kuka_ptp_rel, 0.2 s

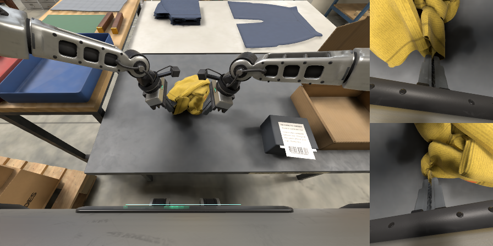R joints 80 37 -104 96 -87 52 -35, 440 -79 26, 0 38 -93, 100 0 0, 4. L joints 96 26 -127 92 -68 37 -39, 453 54 26, 0 -38 -93, -100 0 0, 2. Torso joints 410. Base. Head 0 58. Camera 109 0 468, 53 0 -85, 0 -100 0

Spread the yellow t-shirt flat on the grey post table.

R: PTP_REL {A1 2.06, A2 1.29, A3 1.33, A4 1.38, A5 1.71, A6 2.45, A7 -0.11}
R: GRIP(3.6)
L: PTP_REL {A1 2.57, A2 2.04, A3 0.95, A4 2.00, A5 0.98, A6 2.34, A7 -0.23}
L: GRIP(2.8)
